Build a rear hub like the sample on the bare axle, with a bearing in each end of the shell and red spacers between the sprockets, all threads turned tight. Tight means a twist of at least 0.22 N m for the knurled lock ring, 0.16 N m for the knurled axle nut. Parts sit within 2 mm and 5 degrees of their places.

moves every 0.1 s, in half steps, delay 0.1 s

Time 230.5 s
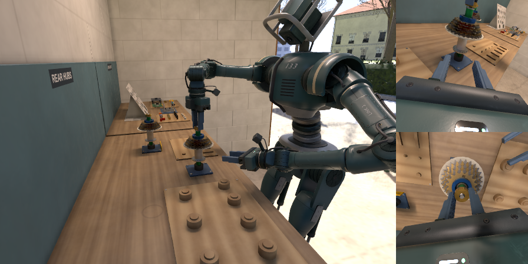C518 R498571477500600499558499419028e510515552 L525592457420516558559500581047e613554372

R498498501500624498500e501490502
R498498501500624498500
R498498501500626498500e501488502
R498498501502626500500
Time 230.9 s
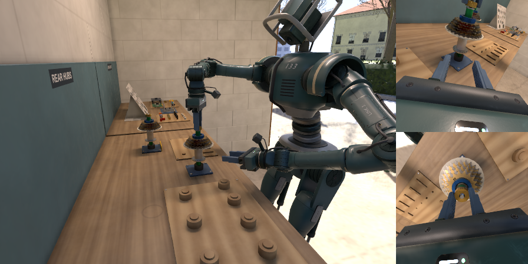C518 R498571477501600499463499407028e511514552 L525592458420516558559500581047e613554372

R498498501502626499500
R498498501500626498500e502488500
R498498501500624498500
R498498501500624498500
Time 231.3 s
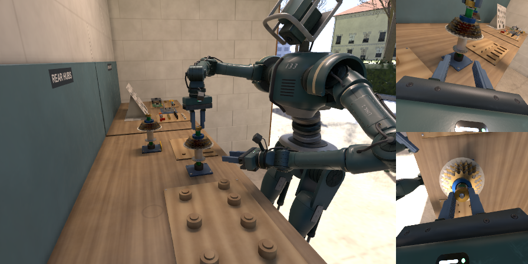C518 R498571477500600499404500471028e511512552 L525593458420516558559500581047e613554372

R498498501500626498500e501486494
R498498501500626498500
R498498500500624498500
R498498500500624498500e504484501
